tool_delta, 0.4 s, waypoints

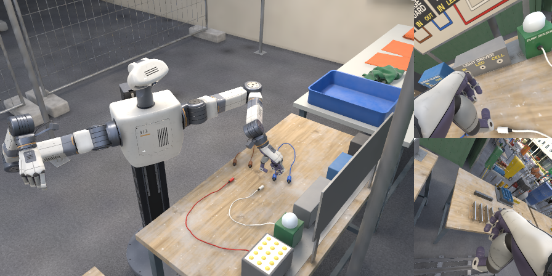R -598 869 979, 0 100 0, 42 0 -91, 20, tips 17 22 106, 17 71 108, 6 44 75, -10 40 66, -22 39 59. L 253 1107 1281, -5 99 -14, -90 1 43, 20, tips 17 -23 106, 17 -71 108, 6 -44 75, -10 -40 66, -21 -39 59. Base. Camera 1221, -2 57 82, 100 3 0

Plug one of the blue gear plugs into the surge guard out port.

R500500500500500500500t500500500i500500500m500500500r500500500l500500500 L356446557502503480499t500500500i500500500m500500500r500500499l500500500 B500500500
